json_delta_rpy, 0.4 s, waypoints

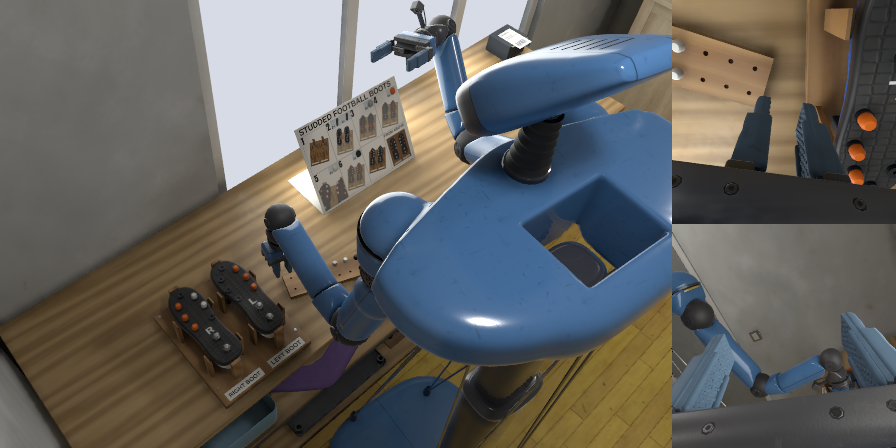R 565 -167 1445, -26 96 13, 93 29 -24, 94. L 482 213 954, 0 1 -100, 10 100 1, 25. Base. Camera -356 683 2388, 49 -38 -79, -57 -82 4

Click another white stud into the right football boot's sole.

{"right": {"position": {"x": 0.1, "y": 0.1, "z": -0.1}}, "left": {"position": {"x": -22.8, "y": -138.2, "z": -86.9}, "rotation": {"roll": -0.3, "pitch": -0.2, "yaw": -20.7}}}
